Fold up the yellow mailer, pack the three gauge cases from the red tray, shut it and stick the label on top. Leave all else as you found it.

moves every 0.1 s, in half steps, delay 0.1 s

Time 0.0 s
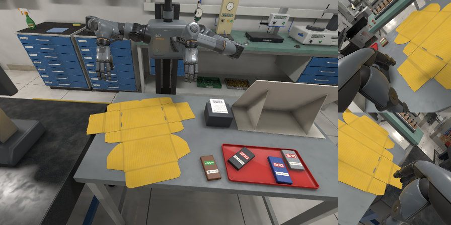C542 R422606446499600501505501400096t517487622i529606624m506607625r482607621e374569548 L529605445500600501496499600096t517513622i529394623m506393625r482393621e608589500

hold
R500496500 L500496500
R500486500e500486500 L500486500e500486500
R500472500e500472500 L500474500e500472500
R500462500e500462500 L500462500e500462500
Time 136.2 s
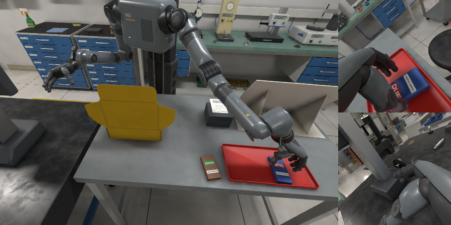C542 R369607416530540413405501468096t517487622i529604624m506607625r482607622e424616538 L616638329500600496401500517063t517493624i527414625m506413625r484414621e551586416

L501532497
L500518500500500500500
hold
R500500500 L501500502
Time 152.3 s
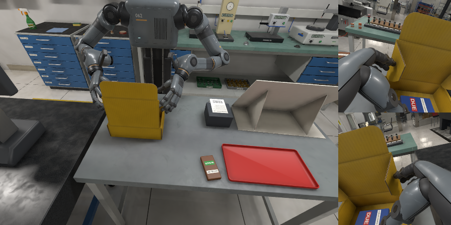C542 R441606391572564475467500406096t517487622i529604624m506607625r482607622e369591503 L494606389426565482476500597096t517513622i529397624m506393625r482393621e584599485

Li500504501
Ri500503499
Li500504501
Ri500503498
hold
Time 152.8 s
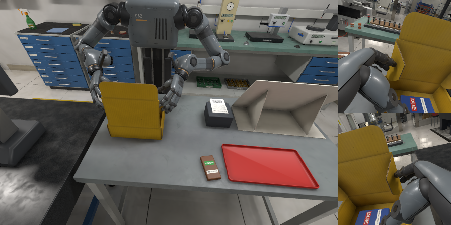C542 R441606391572564475467500406096t517487622i529607623m506607625r482607622e369591503 L494606389426565482477500597096t517513622i529398625m506393625r482393621e584599485

R500500500i500500499 Li500503501
Ri500500499 Li500504501
hold
Ri500501499
Ri500502499
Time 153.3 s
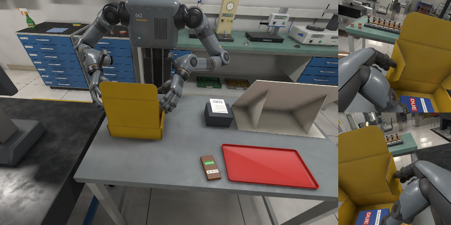C542 R441606391572564475467500406096t517487622i529606624m506607625r482607622e369591503 L494606389426564482477500597096t517513622i528401625m506393625r482393621e584599485

hold
Ri500503498
Ri500503498
Ri500504498
hold
Ri500504498
Ri500504498
Ri501505497
Li500501500
hold
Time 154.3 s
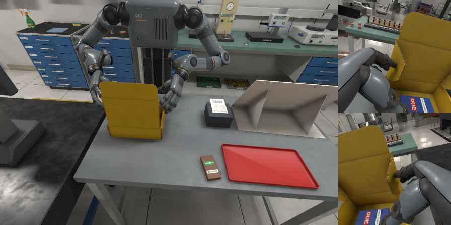C542 R441606391572564475467500406096t517487622i529607623m506607625r482607622e369591503 L494606389426564482477500597096t517513622i528401625m506393625r482393621e584599485

hold
Li500503501
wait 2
Li500502500
R498500501501498502500t500504501i500497501m500496500r500497500 L502500499502502499500t500490502i500504501m500504500r500504500
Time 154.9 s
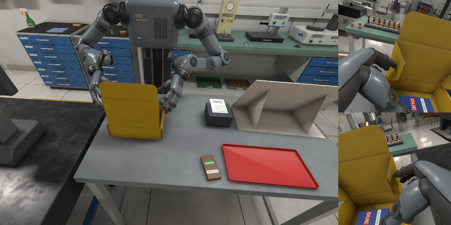C542 R441606391572564475467500406096t517487622i529608622m506607625r482607622e369591503 L494606389426564482477500597096t517513622i528402626m506393625r482393621e584599485

R488498499501496506500t500509502i499489502m500491500r501491500 L512498498502506495500t500484502i499507500m500509500r501510500e521476489
R475496499502492512500t500511501i499487502m500488500r501489499 L527496495502510490500t500483501i499509499m500512500r501512500e537458485
R460494500505488518500t500513501i499489501m500488500r501490499e453428488 L544492493502514483500t500488500m500512500r501512500e551440481
R448490500507484521500t500512500i499489500m500488500r501489500e447410485 L554490492502516479500t500490500i499507499m500512500r501512500e556424478
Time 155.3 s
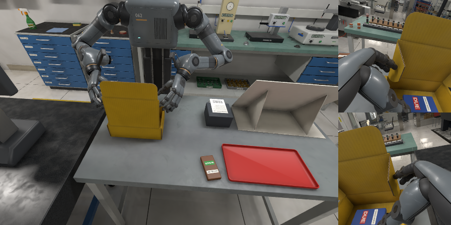C542 R439606391571567477469500405092t517493623i529602624m506601625r483600622e366587503 L496606389427567484479500598082t517501624i528407626m506399625r483400621e588594484

R448488495505482522500t500512500i499488500m500488500r501488500 L555490489503518476500t500493500i499509500m500512500r501512500e552418478
R456490489503478519500t500511500i499488500m500489500r501488500 L548490484502522479500t500494500i500505500m500511500r501511500
R471488479503474514500t500505500i500495500m500495500r500495500 L532488475502526486500i500505500m500505500r500505500
R480488470501472511500t500504500i500495500m500496500r500496500 L519488468500528491500t500499500i500501500m500500499r500503500
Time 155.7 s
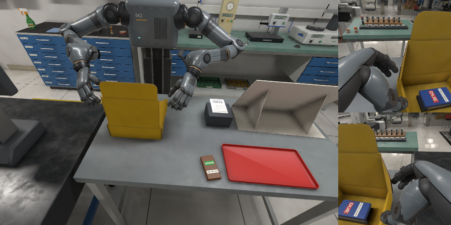C542 R428604391561578489484500401059t517509624i527585625m506584625r484584621e357568499 L508605387438578496495501600055t517488624i527418625m506416625r484417621e598577479

R484488465499472507500t500504500m500499500 L513488464500530491500t500492499i500505499m500501499
R487488466499472507500t500499500i500499500r500499500 L511488465500530491500t500499500i500501500m500502500
R489488470499472507500t500502500i500498500m500499500r500499500 L509488469499530494500t500494499i500504499m500503500
R489488470499470507500t500511498i499493499m500495499 L509488469499530494500t500503500i500499500
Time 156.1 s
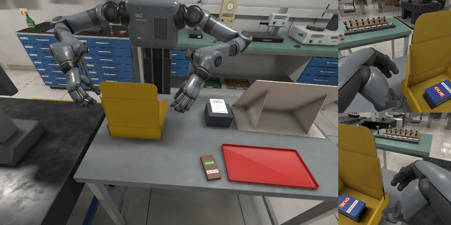C542 R424602385557582502505499400051t517514624i527581625m506581625r484581621e356560489 L512602380444583509517500599047t517483623i526421624m506418624r484419621e600566470

R495488469499470507500t500501500i500499500m500499500 L503488467499530494500
R503490467500470504500 L496490466499530494500
R509492466500470504500 L487492466497530495500
R516492465498470505500i500501500 L480492465498530496500
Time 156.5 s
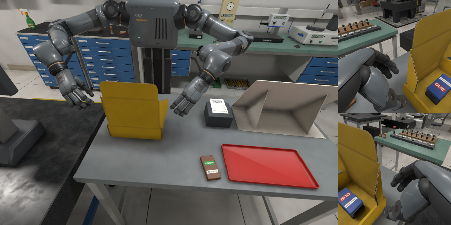C542 R422600378551585514527500404046t517516623i526579625m506579624r484580621e359562479 L512600373451585521539500592049t517486623i527421624m506420624r484419621e596564460

R520494465498470505500 L476494467498530496500
R532496470497474504500 L466494473498526496500
R560496485498486501500 L441496490498514496500
R578498498 L424498505
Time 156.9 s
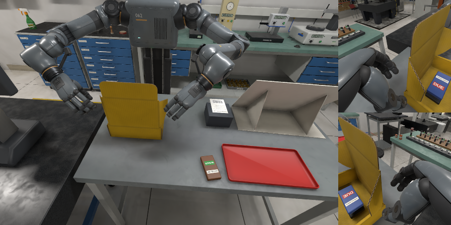C542 R425599372545586523545500411049t517514624i527580625m506580625r484580621e367565465 L508599367458586529556500583049t517486623i527421624m506420624r484419621e587566448

R570498505498500501500 L430498513498500501500
R550500510 L449498515496500502500
R529504521494498496500e491502514 L476506524493502504500e507504510
R510514533487494493500 L493514535488504508500
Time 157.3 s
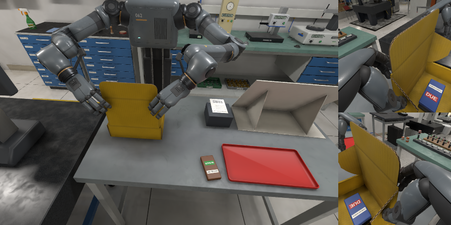C542 R441598371543587524549500413050t516513624i527580625m506580625r484580621e370567461 L493599368460587529560500580050t516487623i527421624m506420624r484419621e581568444

R503520546483494493500 L503522546485506510500
R502526553480494492500 L502526553483508511500t501499501
R502534551478492489500 L502534553481508512500
R501542546478492489500 L502542548480510513500
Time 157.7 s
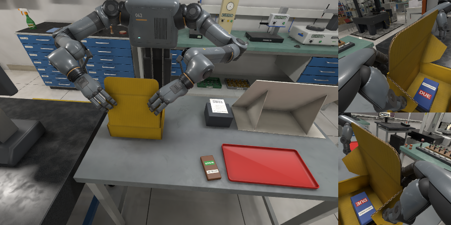C542 R442602378546587518552489415050t516513624i527580625m506580625r484580621e365569470 L492602375456587523562511577051t516487623i527420624m506420624r484419621e588571452

R501548542480492488500 L503550541480510515500
R500552536480492488500 L502552535480508515500i500501501
R500550527480492488500 L502550526482506514500r500503500
R499544516484494490500 L502544517486506512500t500494499i500503500m500501500r501506500
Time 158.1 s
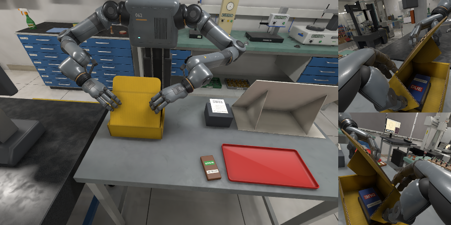C542 R443610388553585507556471422051t517513624i527581625m506580625r484580621e363576483 L493611385448585513565529570052t517487624i527419624m506420624r484419621e592577464

R500532509490496494500t501502499 L501532511490506507500t500493499i500504499
R499518503495498496500i500498500 L503514505
Rt501503500 L505492509t501495499i500504499m500502500r500502500
L508472520503502501500i500504500m500503500r500502500
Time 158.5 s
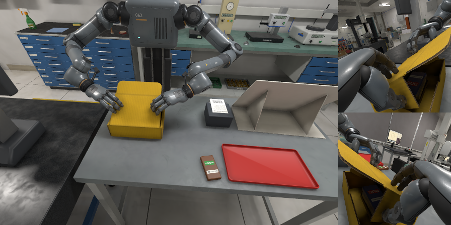C542 R443618391558582500557460428052t517512623i527581625m506580625r484580621e365582488 L493618388442581507565541564048t516485624i527420624m506420624r485425621e592581469

R500502500501500502500t500504500 L507456544507510501500t501497500r500502500
L505448563513518500500t501505501i500497501m500498501r499494500
Ri500498501 L502448569516520501500t501506501e523464510
L502460553513516503500t500505500
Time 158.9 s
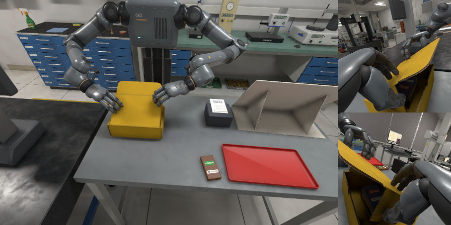C542 R443618391558581499557459428051t517513623i527581625m506581625r484580621e365582488 L495609397443581515569537561043t517482623i526424624m506423624r485426621e596576472

Rt500503500m500498500 L501480524507508501500m500499500
hold
hold
R500500500500500500500i500497499 L500500500
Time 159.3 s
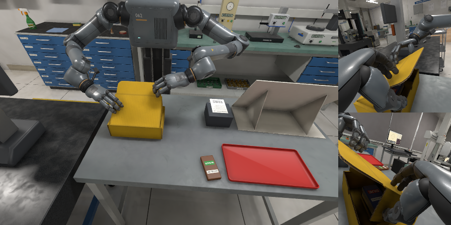C542 R443618391558581499557459428051t517513623i527581625m506581625r484580621e365582488 L495604405444580524574534558050t517487623i527421625m506420625r484420621e599573473

hold
Rm500498499
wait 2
R500504500 L499496503500502500500
R500506500503500501500 L499490512503504501500
